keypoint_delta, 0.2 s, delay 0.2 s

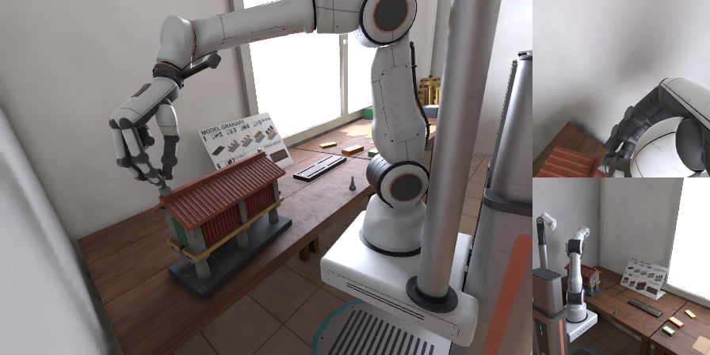R -245 163 493, -2 100 -6, -66 -5 -75, 5, tips 21 52 177, 34 78 179, 9 79 178, -15 61 79, -31 60 73. Base. Camera 1255, -5 38 92, 99 13 0

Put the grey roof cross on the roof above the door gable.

R501490501508502509490500489t500492500i500511500m500510500r500499502l500499502 B500500500
